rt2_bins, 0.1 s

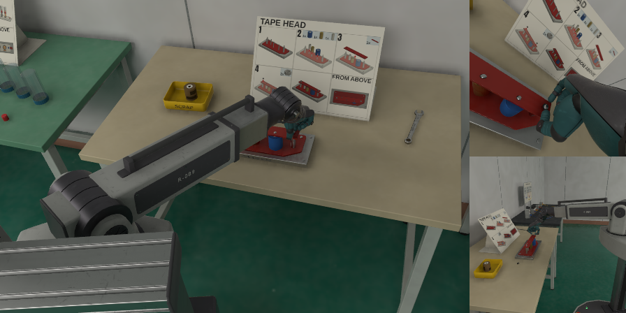R 532 -443 87, -2 0 -100, 90 -43 -2, 5, tips 18 30 104, 18 65 105, 6 36 87, -9 32 78, -18 32 70. Base. Camera -508 -346 1058, 70 6 -71, -1 -100 -10

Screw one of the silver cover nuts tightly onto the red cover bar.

0 129 128 128 129 129 170 242 128 128 128 128 128 128 128 128 128 128 128 128 128 128 128 128 128 128
